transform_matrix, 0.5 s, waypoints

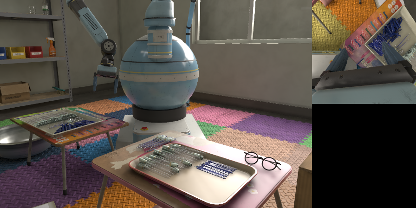R 401 -294 484, 37 -8 -93, 21 -96 17, 94. Camera 1708 -59 723, -97 2 -24, 2 100 -1
matrix: 0.906 0.207 0.370 0.401 0.253 -0.964 -0.080 -0.294 0.340 0.166 -0.926 0.484; gripper: 0.094

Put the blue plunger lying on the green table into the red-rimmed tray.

matrix: 0.819 -0.366 0.441 0.353 -0.254 -0.922 -0.293 -0.313 0.514 0.128 -0.848 0.505
